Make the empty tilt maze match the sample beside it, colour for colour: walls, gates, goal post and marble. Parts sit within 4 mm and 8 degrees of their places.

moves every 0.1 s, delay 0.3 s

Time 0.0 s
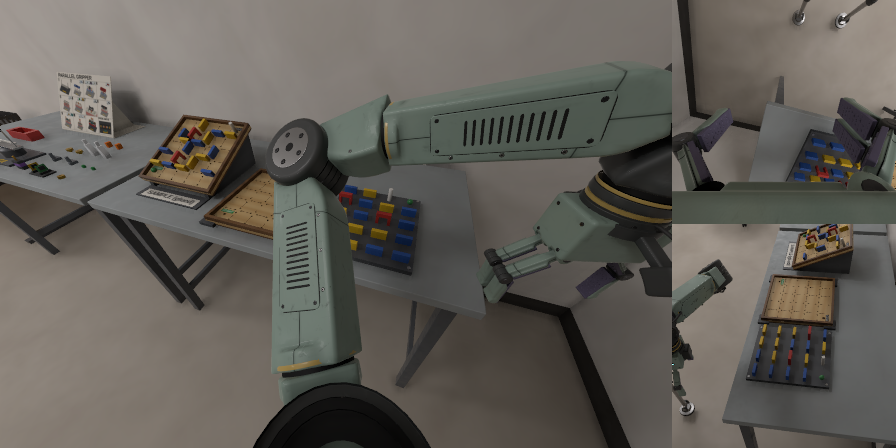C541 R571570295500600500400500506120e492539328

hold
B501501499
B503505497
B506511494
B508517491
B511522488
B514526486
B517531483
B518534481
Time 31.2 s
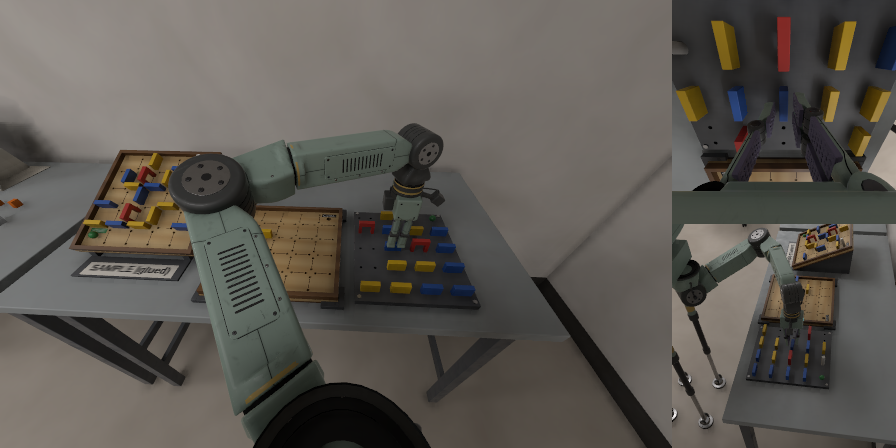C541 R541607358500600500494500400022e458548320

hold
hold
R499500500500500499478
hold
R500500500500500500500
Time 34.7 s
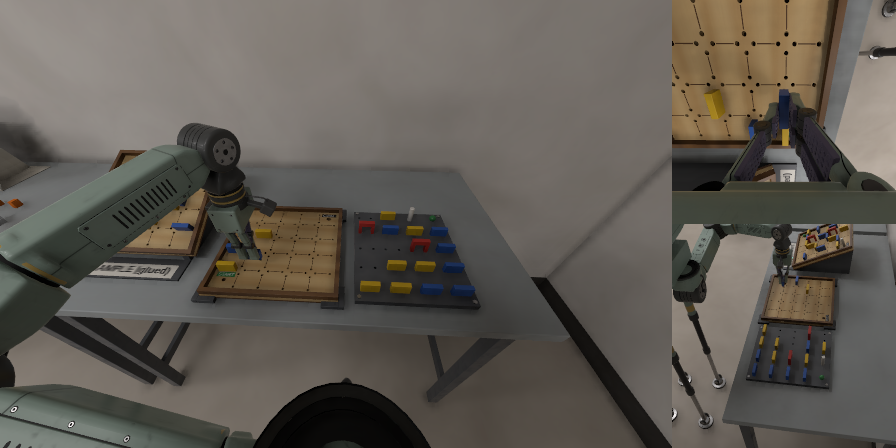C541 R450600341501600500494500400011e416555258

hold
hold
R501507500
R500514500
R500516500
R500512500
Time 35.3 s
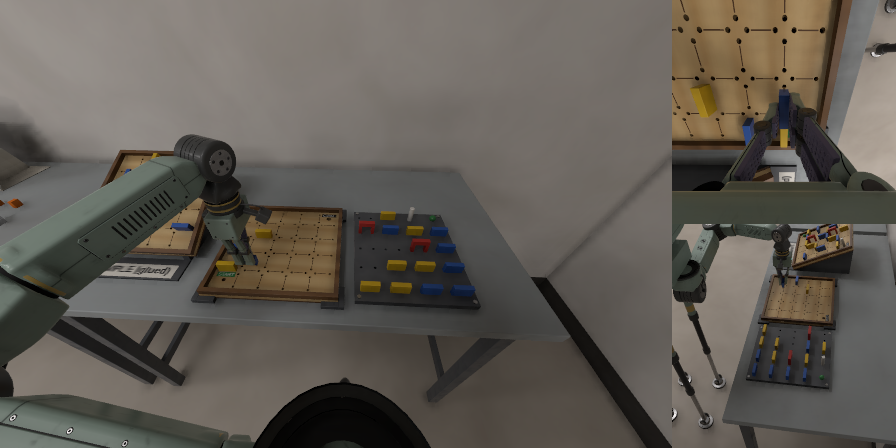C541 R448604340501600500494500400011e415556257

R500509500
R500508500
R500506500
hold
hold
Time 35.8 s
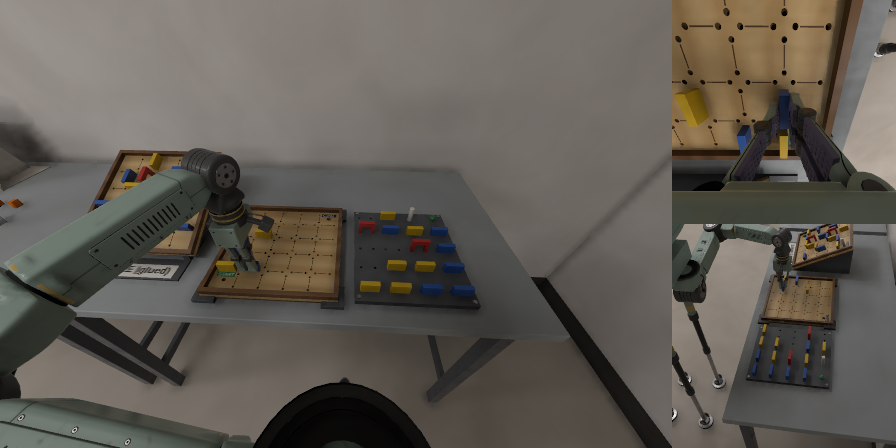C541 R448610340501600500494500400011e414559257

R500502500500500500511
hold
hold
hold
hold
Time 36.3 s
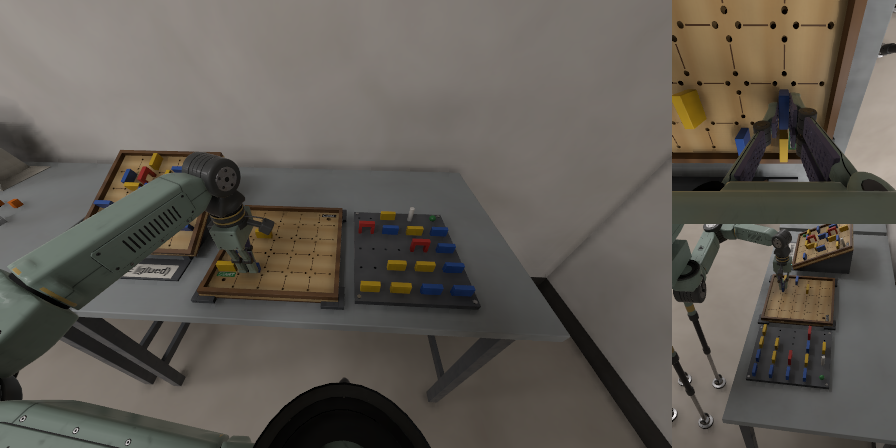C541 R448611340501600500494500400014e414560257

hold
R500495500
R500487500
R504478502
R512472504
R524473509
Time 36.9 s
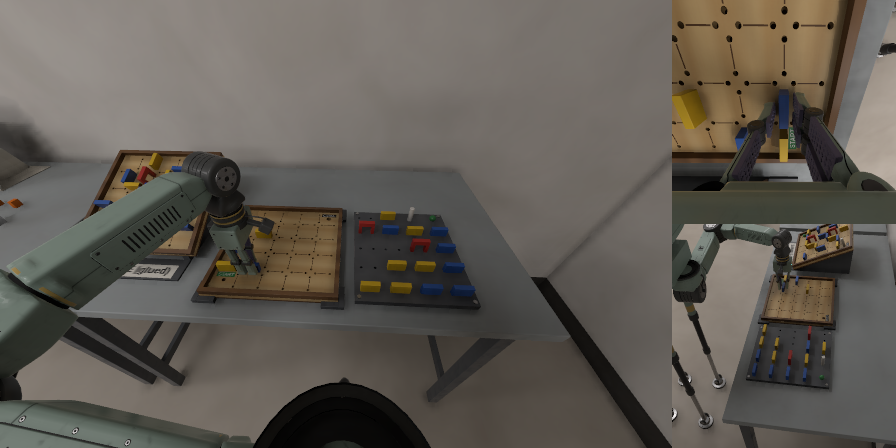C541 R448610340501600500494500400022e414560257

R538481513
R548490518
R553496520
R553499519
R555500519
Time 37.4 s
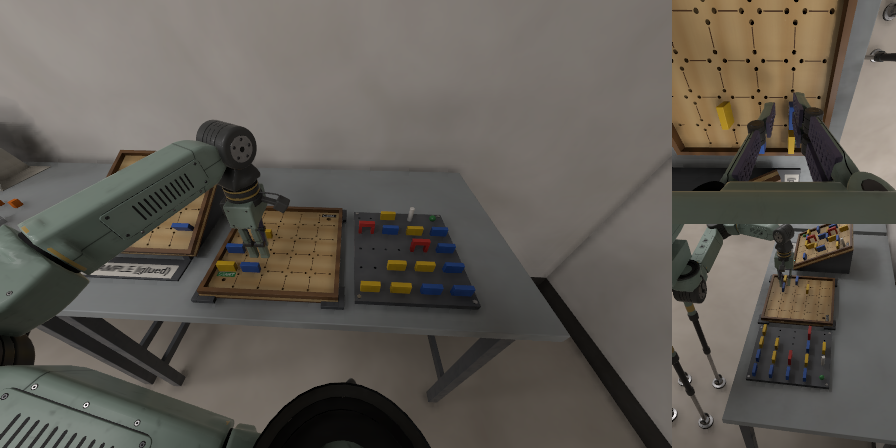C541 R460599345501600500494500400022e417553264

R554500520
R555500520
R554500520
R554500520
R554501519
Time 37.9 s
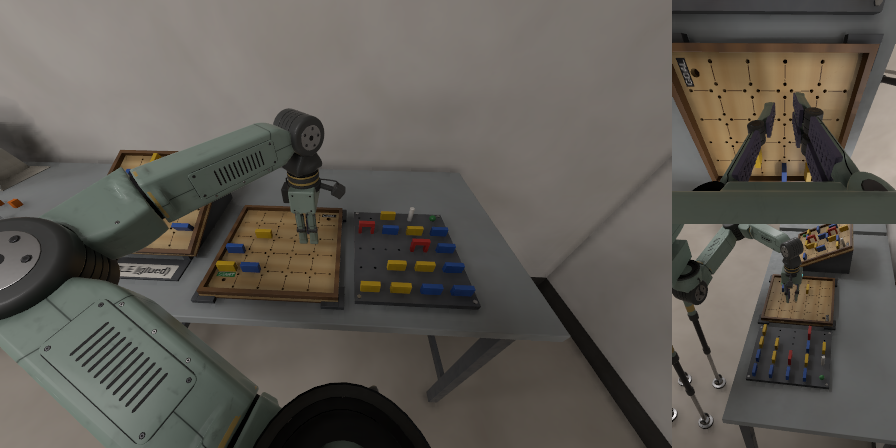C541 R488598355500600500494500400022e426548286

R554500519
R554500520
R554500520
R551504519
R547508517
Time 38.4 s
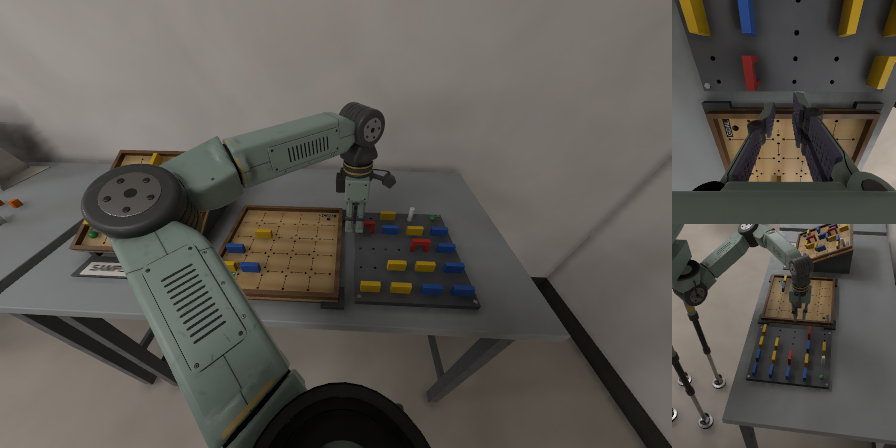C541 R517598365500600500494500400022e443545307

R536513513
R523517509
R511515505
R503508502
R500502500
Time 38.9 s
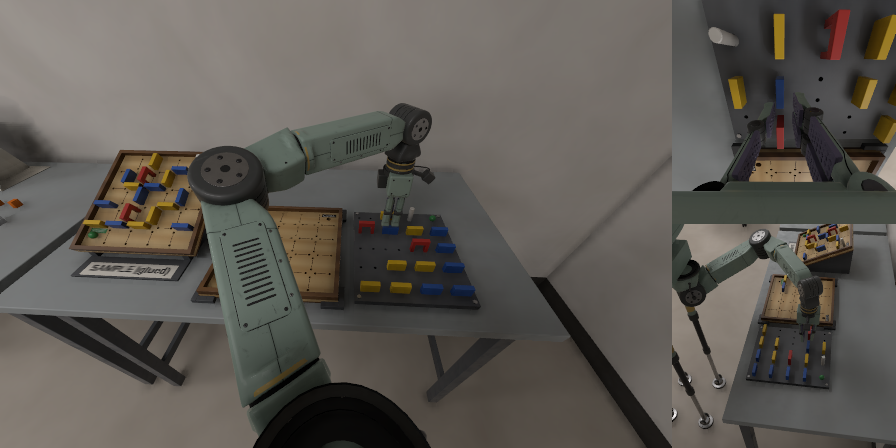C541 R540602373500600500494500400022e464546322

hold
R500500500
R500504500
R500510500
R499514500
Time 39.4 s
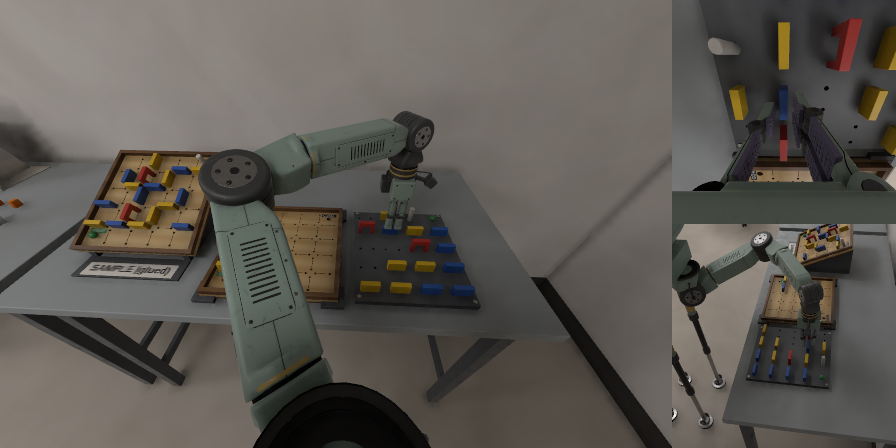C541 R542605374501600500494500400022e466548324

R499512500
R500509500
R500505500
hold
R500501500
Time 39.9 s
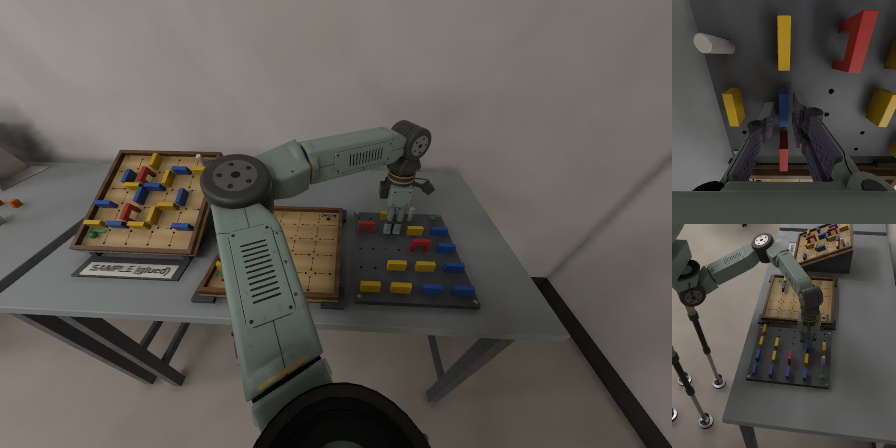C541 R541610374501600500494500400022e465550325

R500500500500500501478
hold
R500500500500500500500
hold
hold
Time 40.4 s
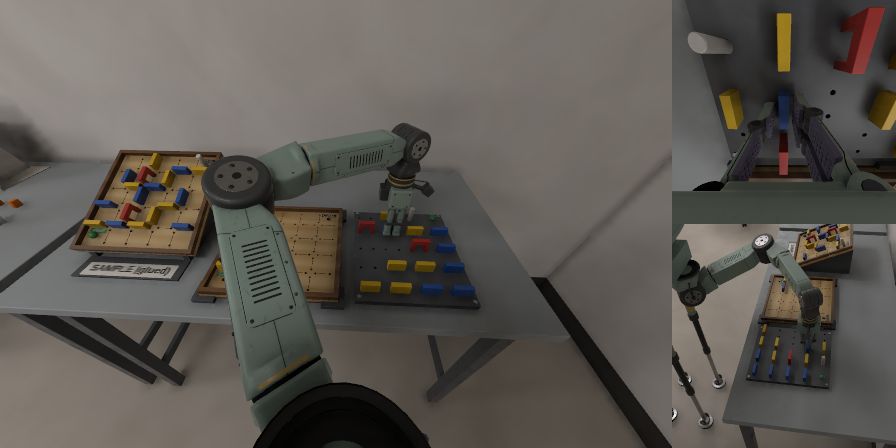C541 R541611374500600500494500400021e465550325

hold
hold
hold
R500499500
R500493500
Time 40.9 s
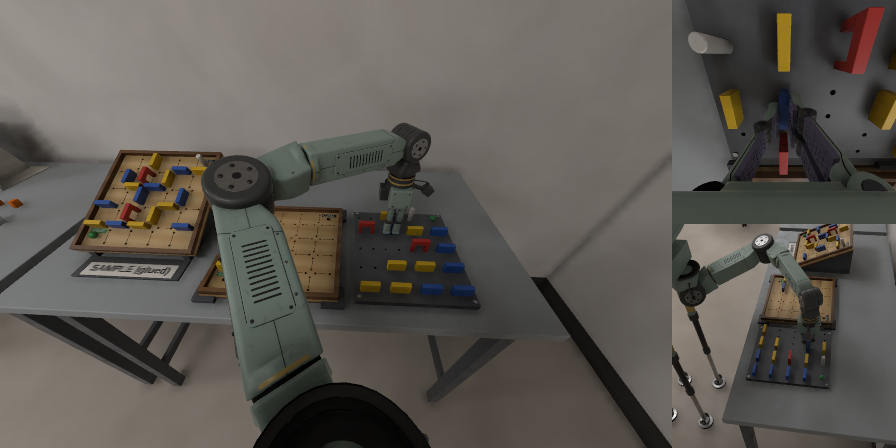C541 R541611374500600500494500400011e465550325

R500485500
R497476500
R492470500
R480468499
R467473498
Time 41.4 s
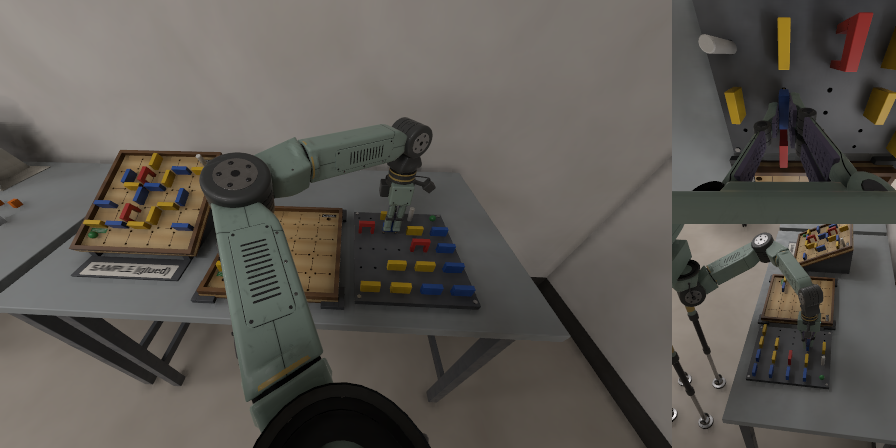C541 R541607374500600500494500400011e465549324

R457483497
R452492497
R451498497
R450500497
R451500497e473500476
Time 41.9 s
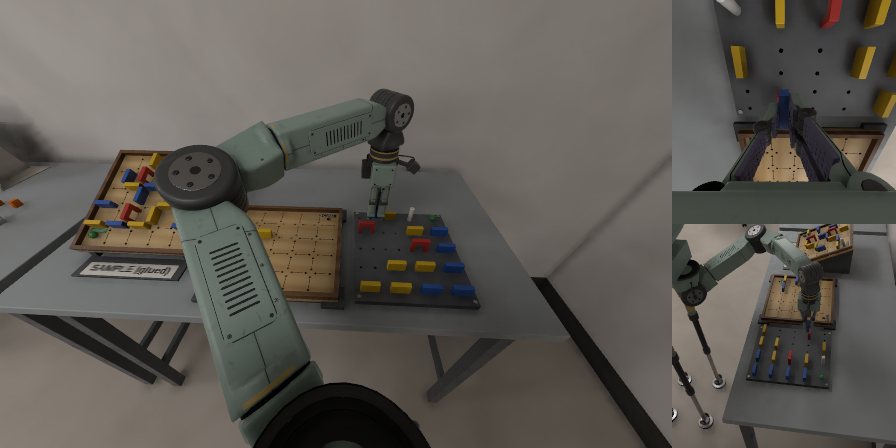C541 R526594373501600501494501400011e457543318

R450500497
R449500497
R450500497
R450500497
R451501497
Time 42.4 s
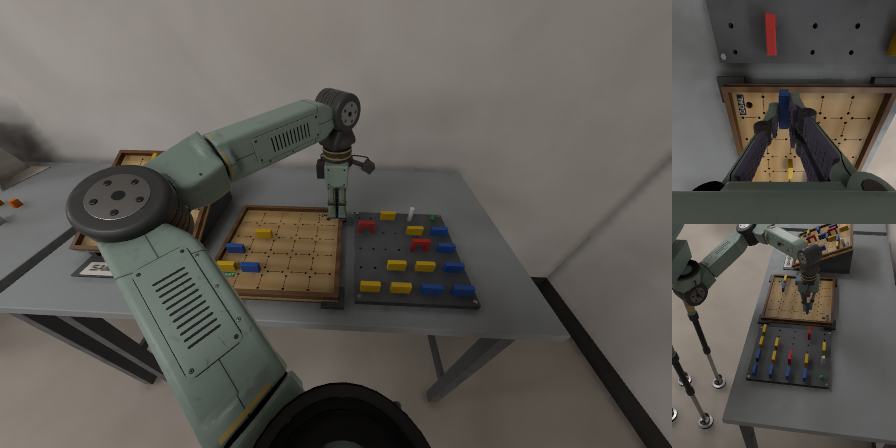C541 R500594371501600500494500400011e442544305

R451504497
R453508497
R463515498
R474520499
R488520500
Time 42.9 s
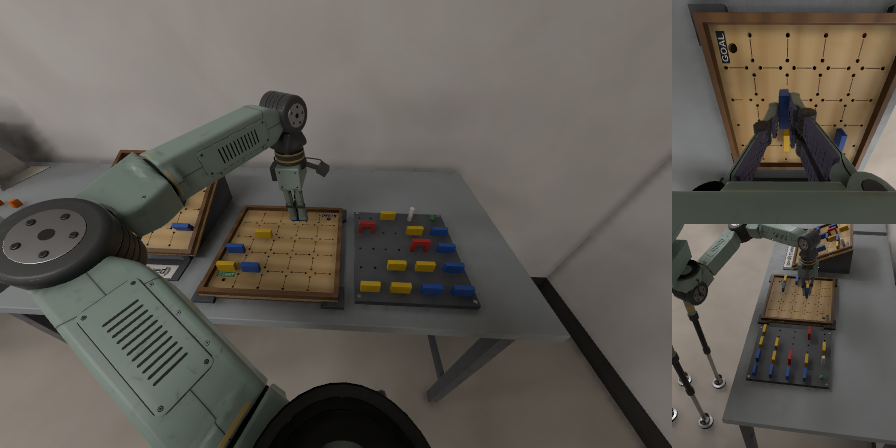C541 R474595370501600500494500400011e431547293

R495516500
R500509500
hold
hold
hold
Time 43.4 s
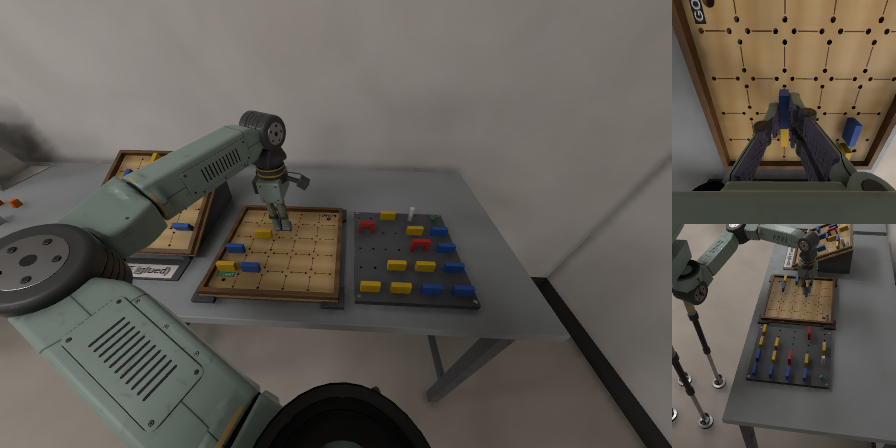C541 R465604370500600500494500400011e426552288

R500507500
R500514500
R499515500
R500511500
R500510499
R500509499
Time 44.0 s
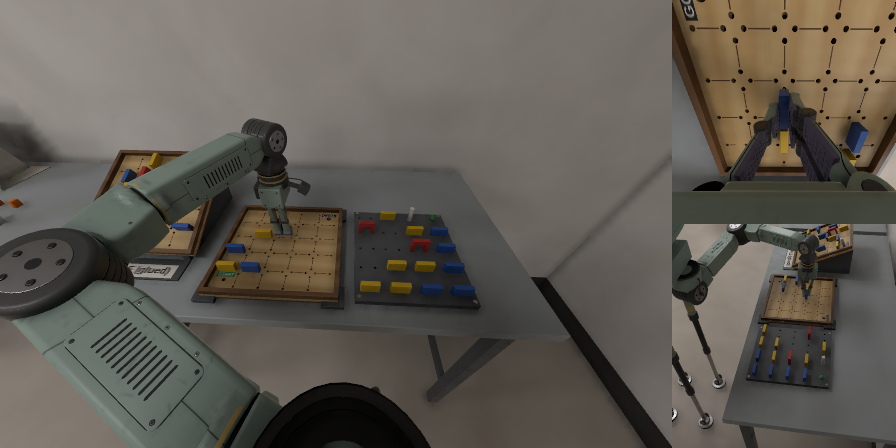C541 R465608370500600500494500400011e425554289

R500506500
hold
hold
R500502501500500500511
hold
hold
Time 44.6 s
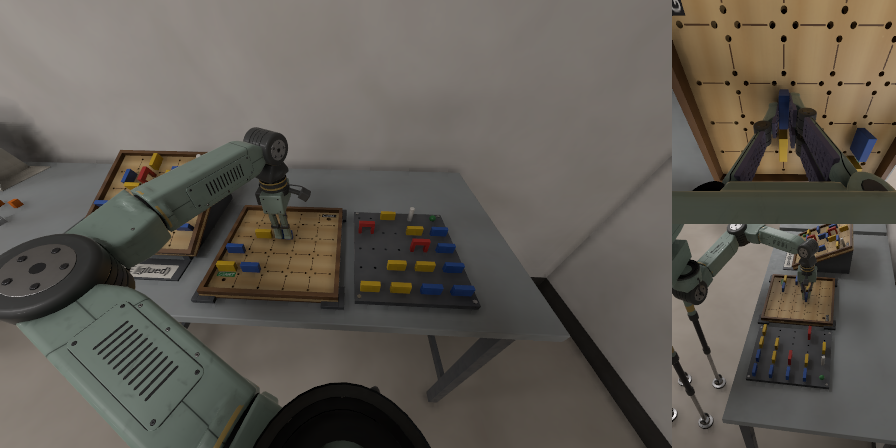C541 R465611369500600500494500400011e425556289

hold
R500495500
R500487500
R505480496
R514477489
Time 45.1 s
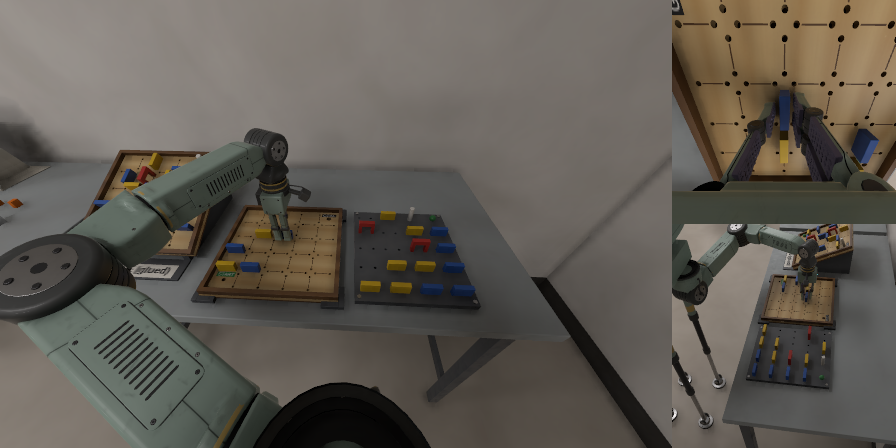C541 R465612370500600500494500400022e425556289

R524481481
R533489475
R538496471
R539499470
R538499471
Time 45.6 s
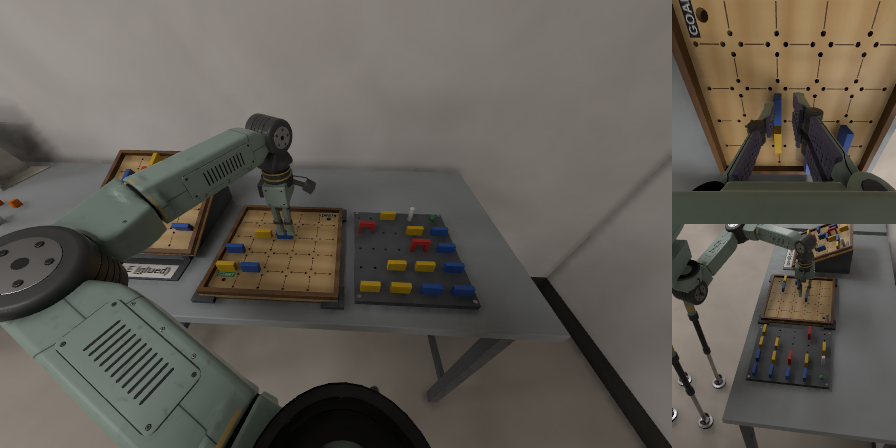C541 R470603365500600501494501400022e425552287

R540500470
R540500470
R539500470
R539500471e506505514
R540501470e507507518
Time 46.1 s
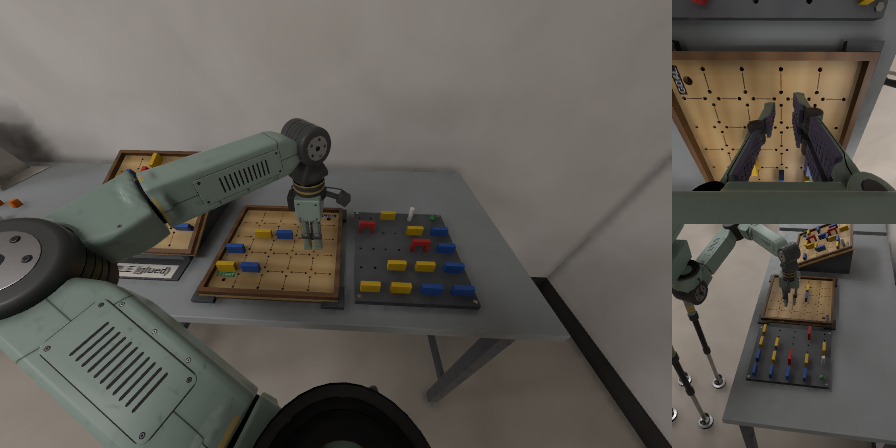C541 R490602350500600501494501400022e426547286

R539502471
R539502471
R533505475e513498518
R524509482e508512519
R513509490e504517515
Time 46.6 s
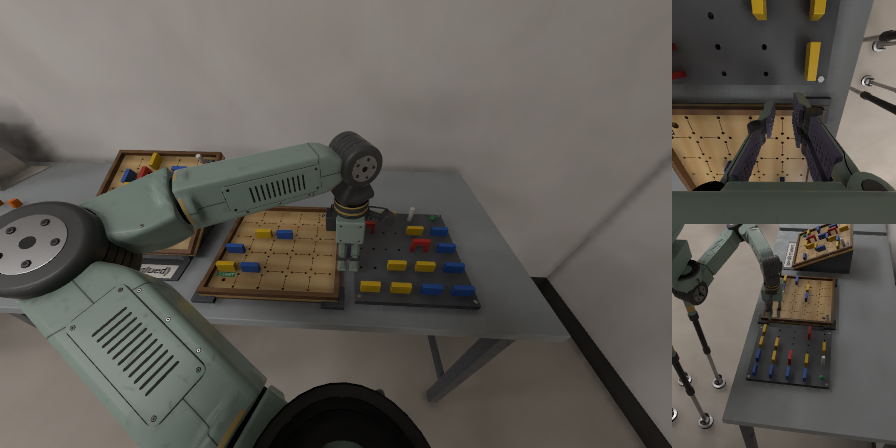C541 R511602334500600501494501400022e431546292

R506505496e501511508
hold
hold
hold
R500507500
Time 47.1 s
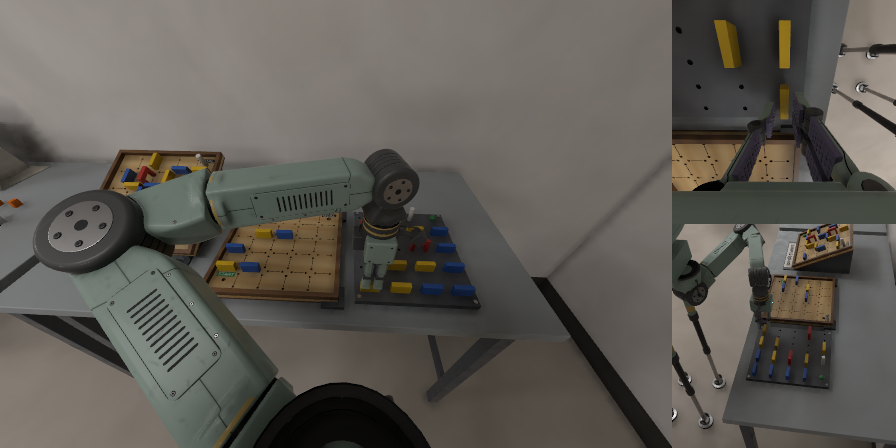C541 R521605326500600500494500400022e435549300

R500513500
R500514499
R500510500
R500507500
R500504500
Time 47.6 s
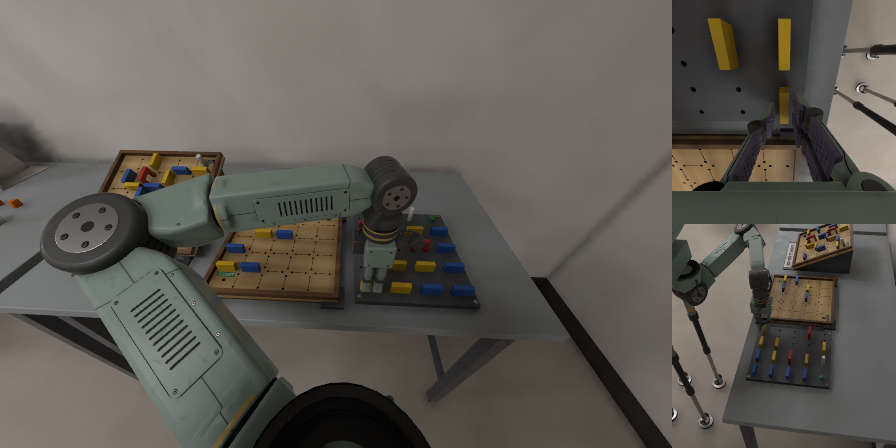C541 R521609326500600500494500400022e435550300

hold
hold
R500500500500500500478
hold
hold
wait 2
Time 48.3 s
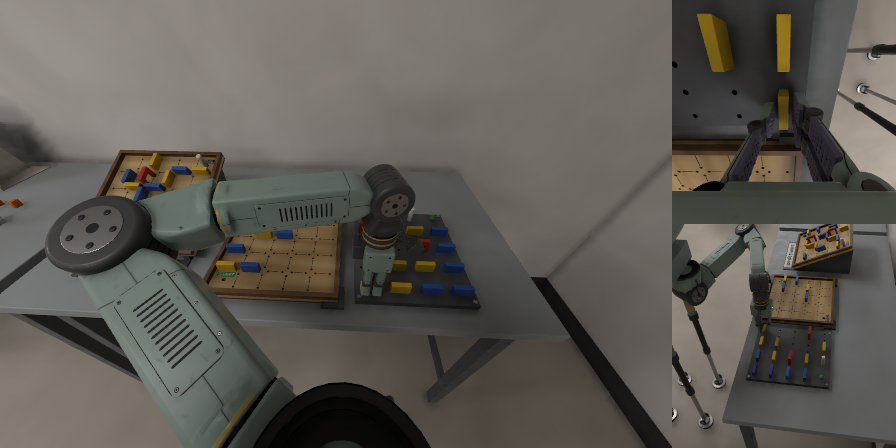C541 R521611326500600500494500400022e434552301

hold
hold
hold
hold
hold
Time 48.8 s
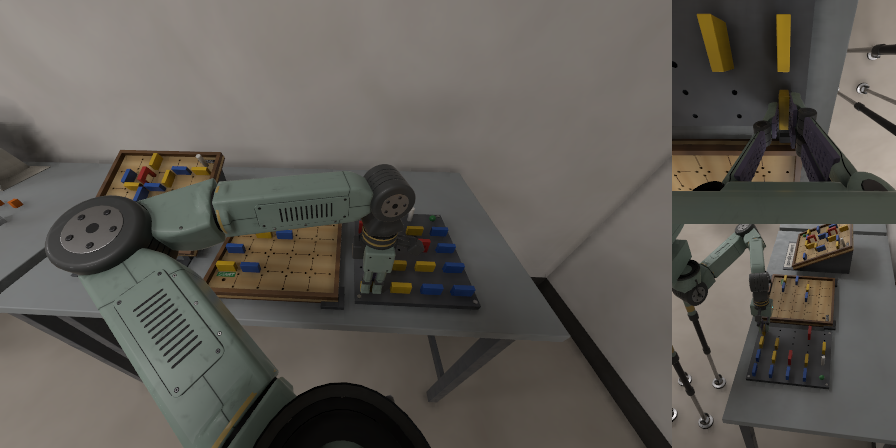C541 R521611326500600500494500400011e434552301

R500498500
R500492500
R499485501
R495478501
R489474502
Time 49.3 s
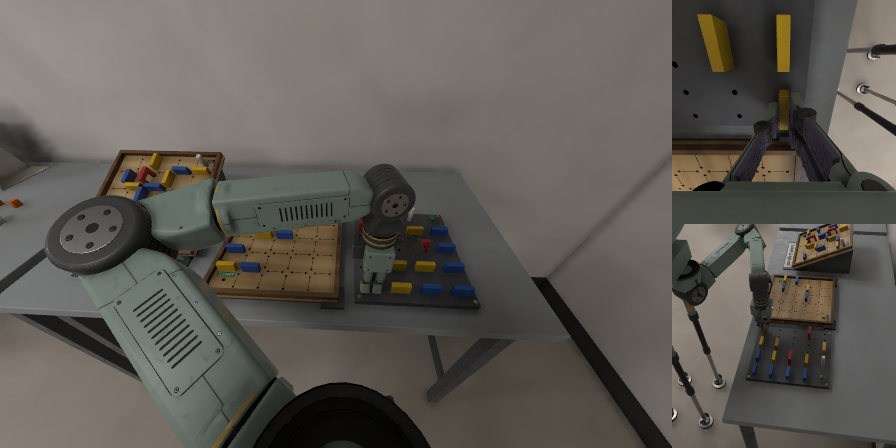C541 R521611326500600500494500400011e434552301

R475476506
R462482509
R455490510
R452496511
R451500511
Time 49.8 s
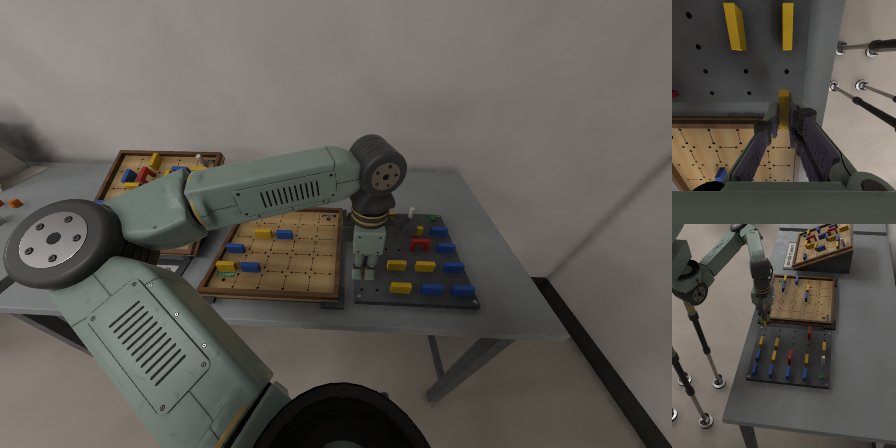C541 R514599328500600500494500400011e432549296

R452500511e486498465
R452500511e489494466
R452500510e490501471
R452502511e492500473
R454504511e496493475
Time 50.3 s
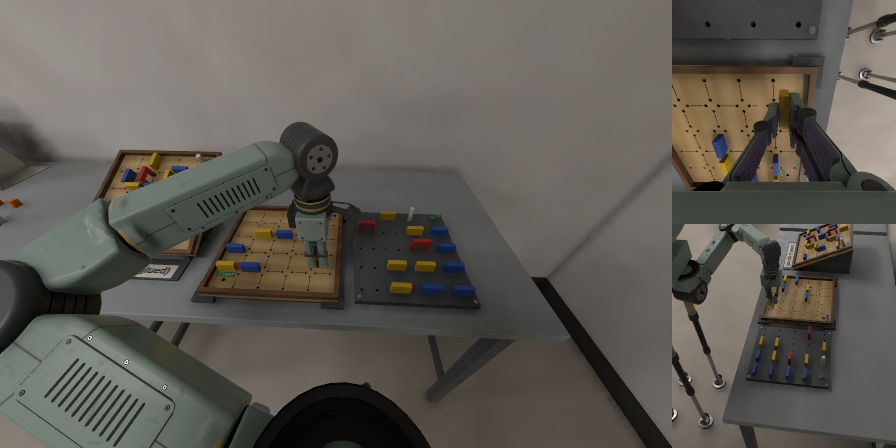C541 R489597334501600500494500400011e421554279

R461507509e497497481
R469511506e496505487
R482514504
R493514502
R499509501
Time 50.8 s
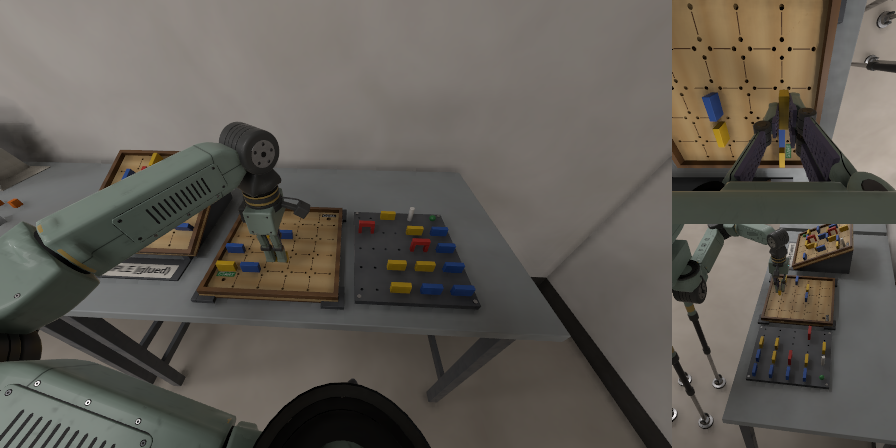C541 R466599339501600500494500400011e417553265

hold
hold
hold
R500507499
R500514499
R500515500
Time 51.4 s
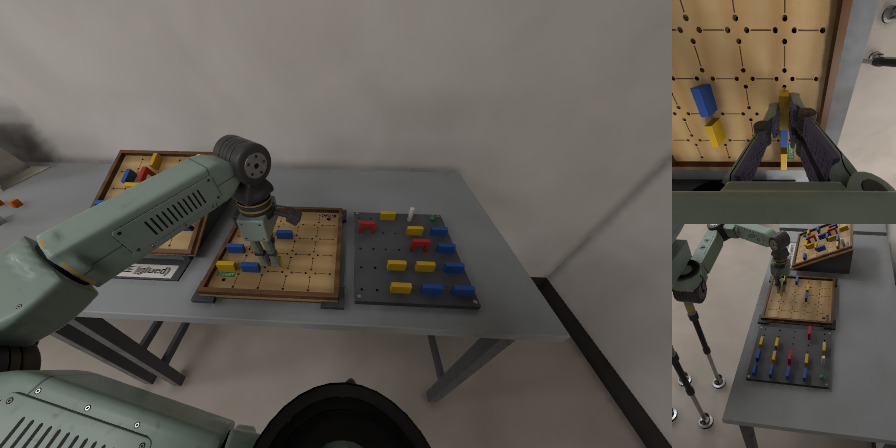C541 R463604340500600500494500400011e416556263

R501512501
R501510500
R500508500
R500505500
hold
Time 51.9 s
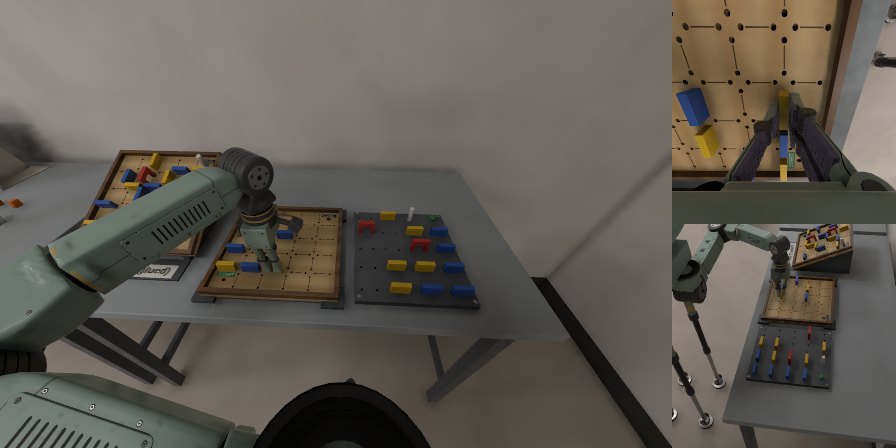C541 R463610339500600500494500400011e415559263

hold
R500502500499500500511
hold
R500501500
hold
R500495500
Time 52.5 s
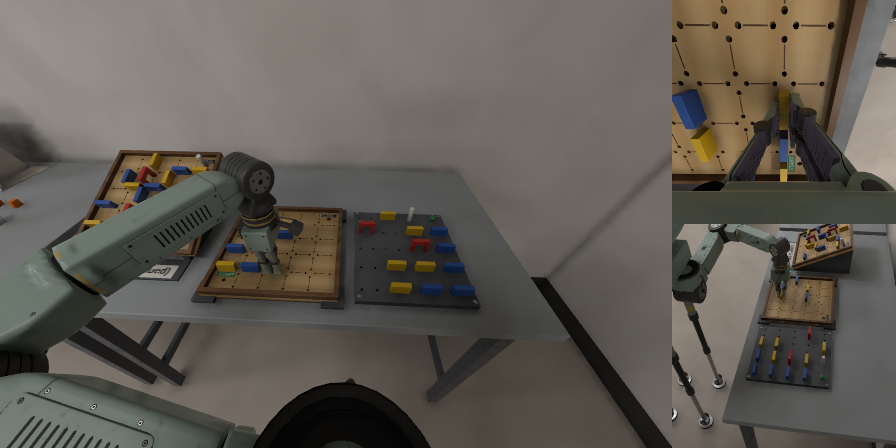C541 R463611340500600500494500400012e415560264

R500487500
R506480499
R517477497
R531481495
R542489493
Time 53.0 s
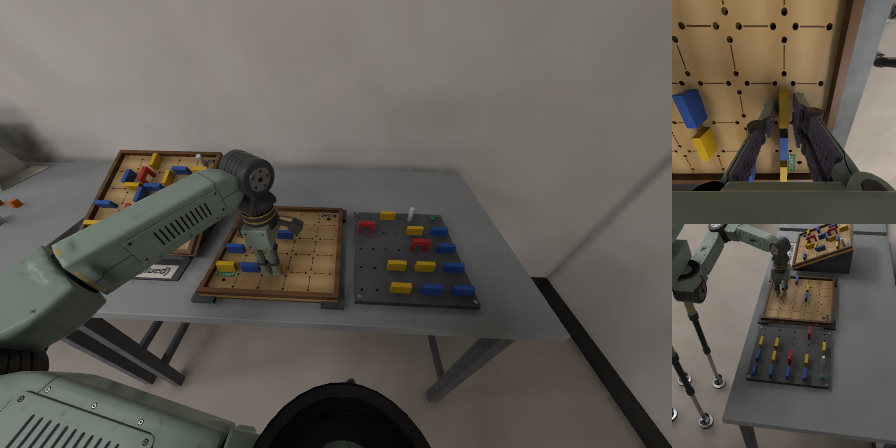C541 R463610339500600499494499400022e415559264

R547496493
R550499493
R551499492
R551500491
R550500492
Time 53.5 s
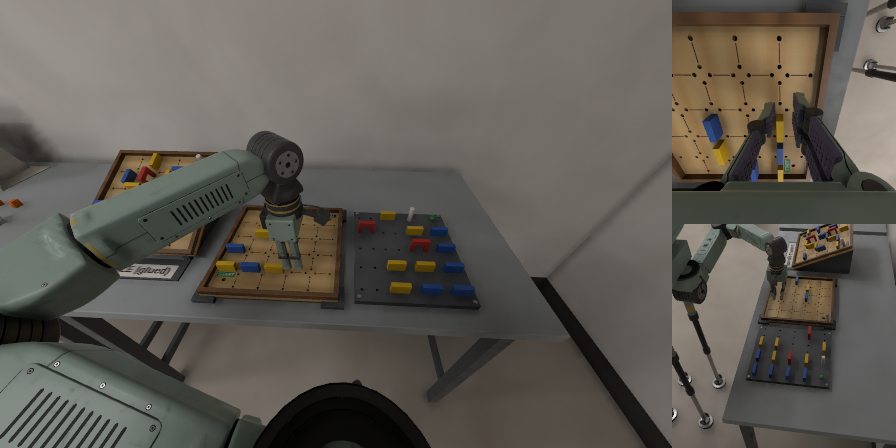C541 R480602337500600500494500400022e419552271

R550500492e519496536
R551500492e521504541
R550501492
R550500492
R550499492e532503540
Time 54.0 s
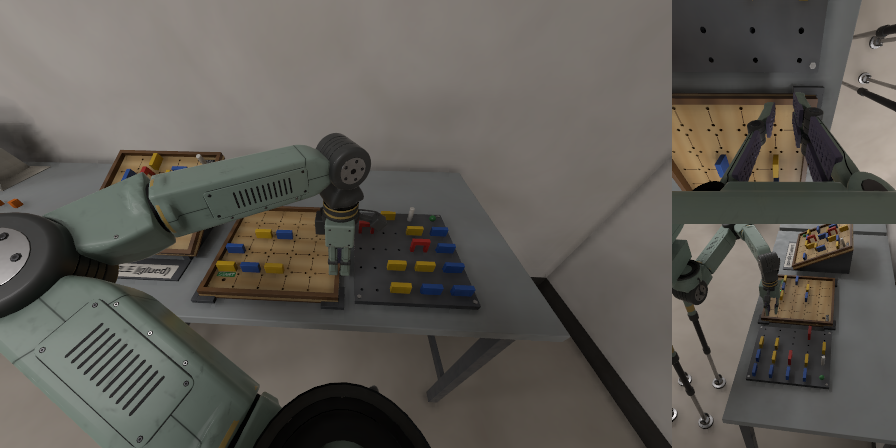C541 R506602332499600500494500400022e428546288

R550500492e535507541
R549501493
R550501492e541500534
R549502492e543509534
R542506493e537509527
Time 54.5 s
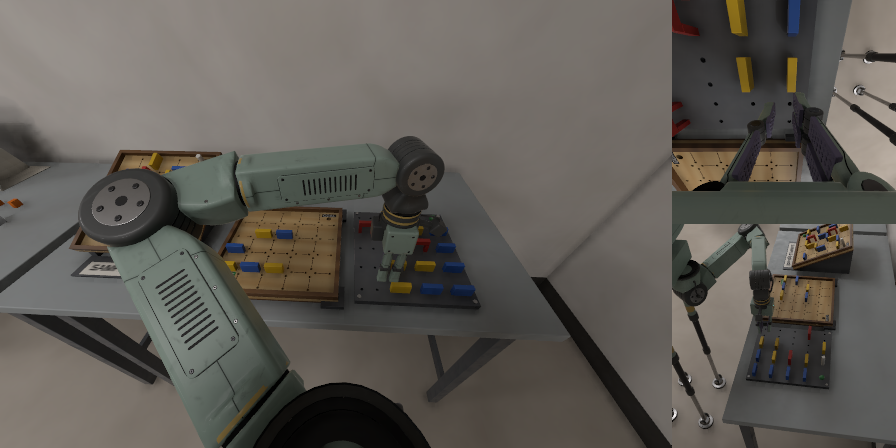C541 R532601328500600499494499400022e444546309

R530509495
R517508497
R507505499
hold
hold
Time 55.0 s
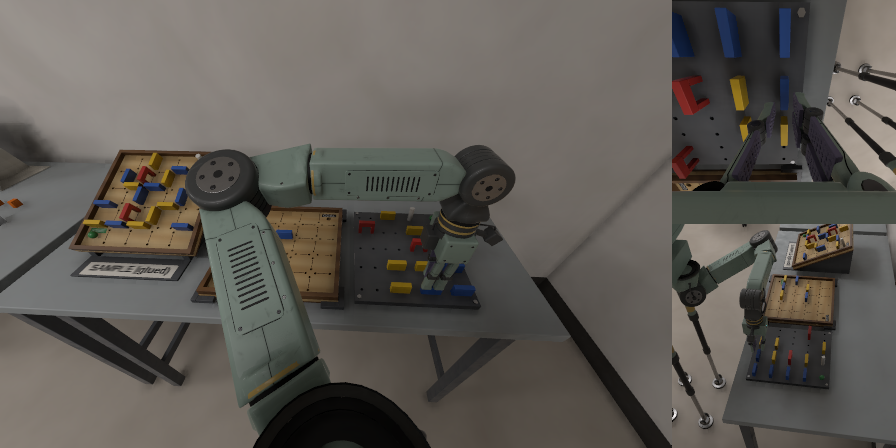C541 R554604324500600499494499400022e464547323

hold
R500506501
R500513501
R500514500
R500511500501501500500
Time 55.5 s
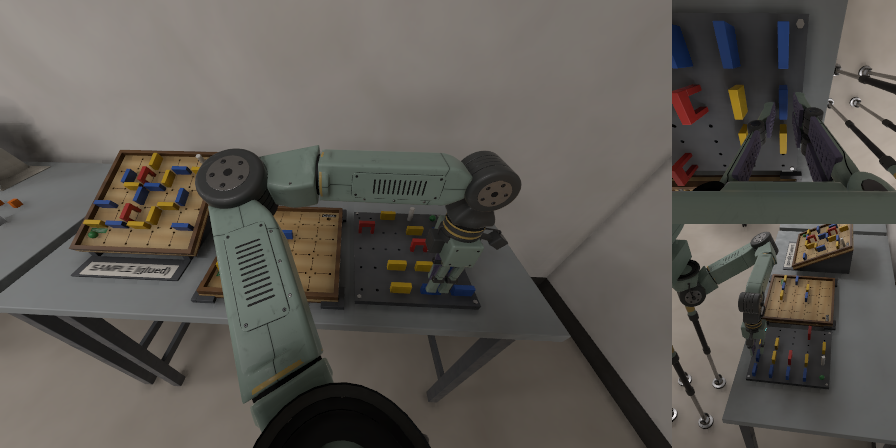C541 R556605324500600499494499400022e466548324

R500506500
R500503500
R500502500
hold
R500500500
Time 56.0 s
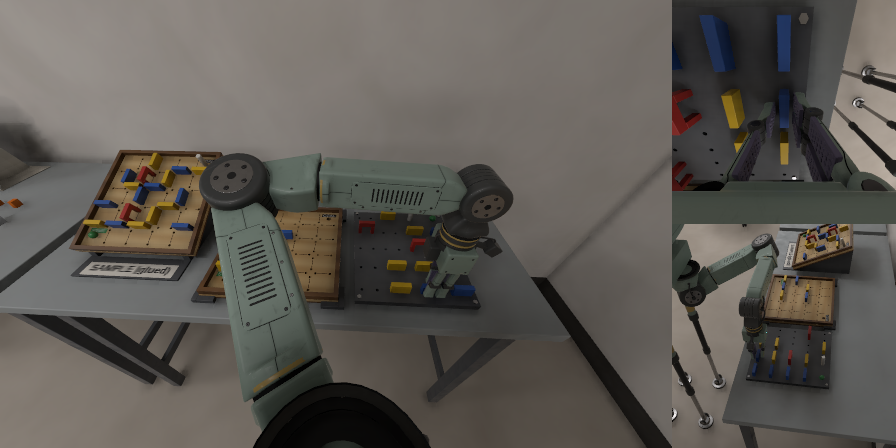C541 R556610324500600500493500400022e466550325

R500499500500500500478
hold
R500500500
hold
hold
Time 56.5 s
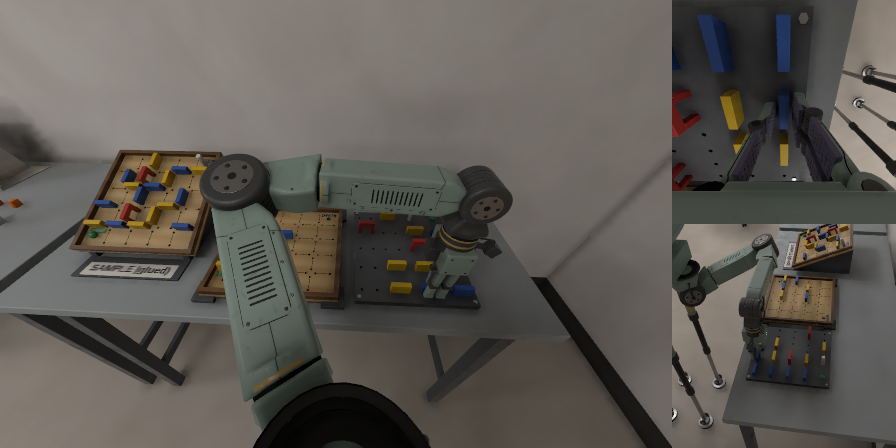C541 R556611324500600500493500400019e466550325

hold
R500499500
R500493500
R499485501
R496477503
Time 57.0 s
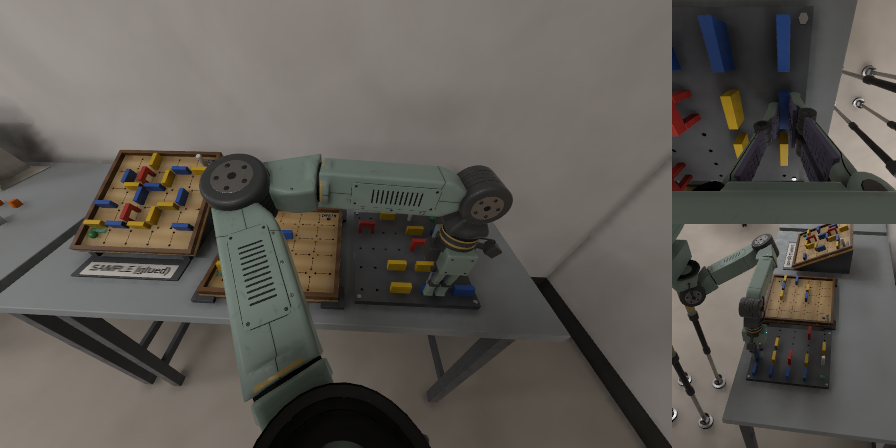C541 R556611324500600500493500400011e466550325

R491474507
R480476516
R469481525
R462491529
R459497532
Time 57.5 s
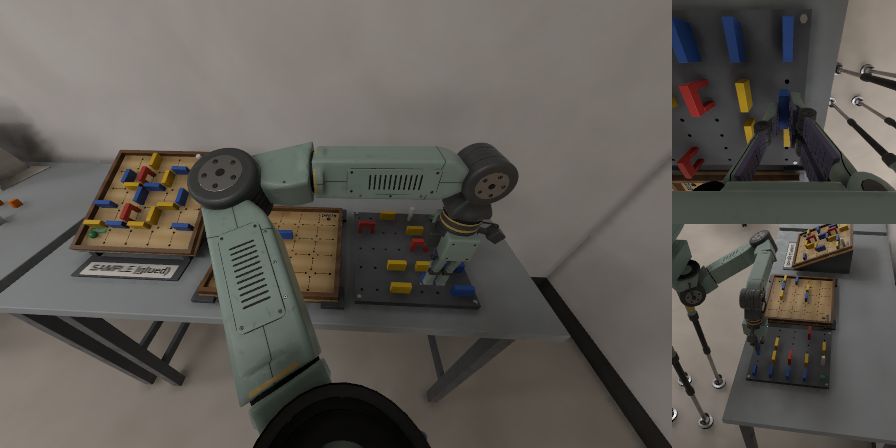C541 R554601326500600500493500400011e464547323

R458500533
R458500533
R457500533
R457500533
R459500532
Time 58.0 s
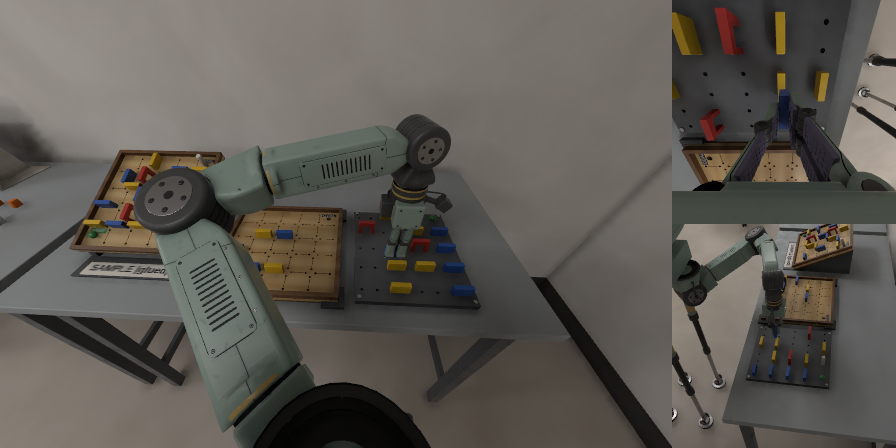C541 R533597342501600500493500400011e450550315

R458500533
R458500533e489494486
R458500533e492489487
R458499533
R459500533
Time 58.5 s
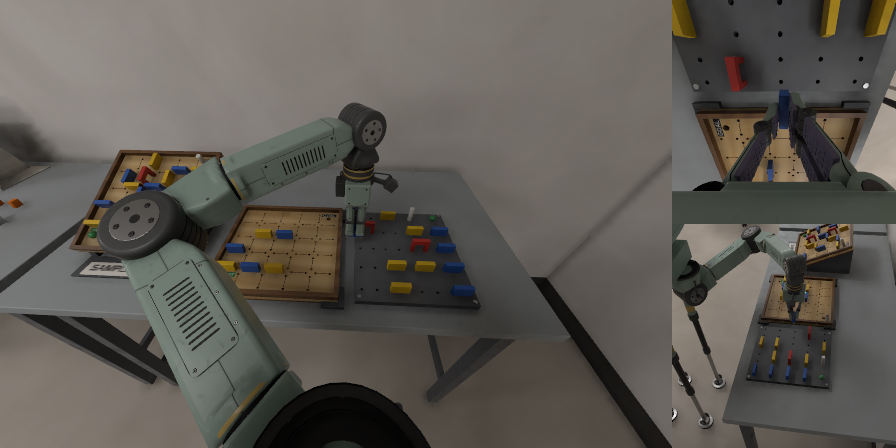C541 R511597360501600500493500400011e440555308

R460502532
R461504530
R468507525
R476511519
R486514512
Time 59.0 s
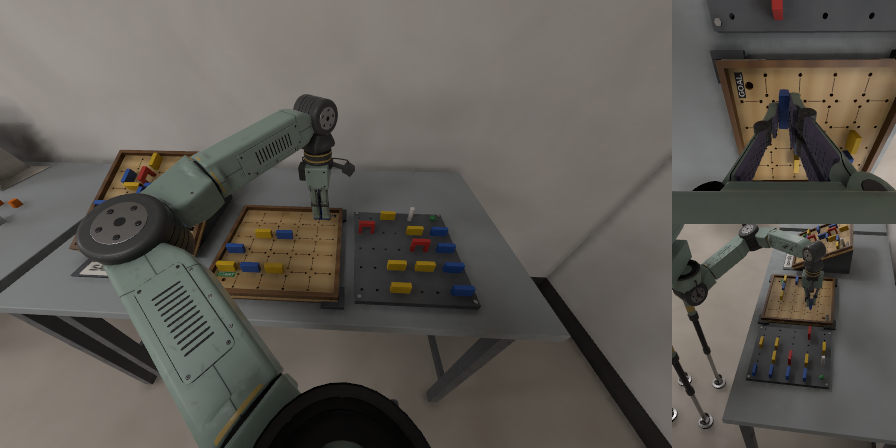C541 R490597377501600500493500400011e437554305

R495514505
R500509501
hold
hold
hold
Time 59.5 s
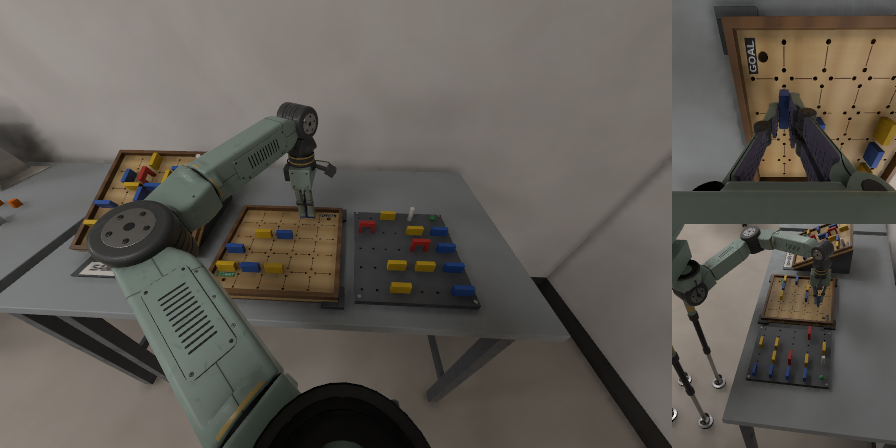C541 R481603384500600500493500400011e437558306

R500506500
R500513500500499500500
R500515500
R500512500
R500509500
R500508500
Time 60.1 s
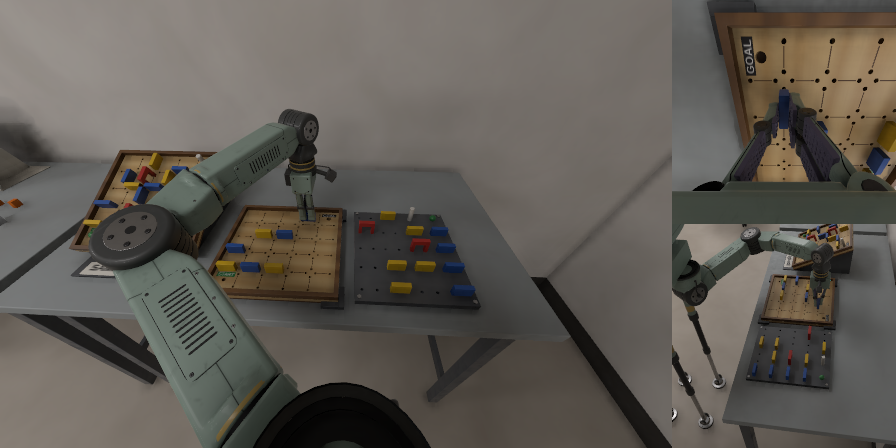C541 R481607383500600500494500400011e436559306

R500505500
R500502500
hold
hold
R500501500499500500511
